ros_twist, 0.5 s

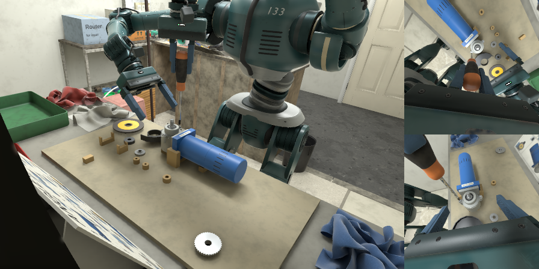R 395 -107 136, -1 77 -64, 100 1 0, 110. L 355 -61 253, 0 0 -100, 56 -83 0, 29. Base. Camera 875 405 438, -71 -52 -47, -62 78 7

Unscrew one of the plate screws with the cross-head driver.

right_twist: {linear: {x: 0.000, y: 0.000, z: 0.000}, angular: {x: 0.00, y: 0.00, z: 0.00}}
right_gripper: {position: 0.110}
left_twist: {linear: {x: -0.001, y: -0.002, z: 0.000}, angular: {x: -0.01, y: 0.01, z: -2.01}}
left_gripper: {position: 0.000}
cmd_vel: {linear: {x: 0.000, y: 0.000}, angular: {z: 0.000}}
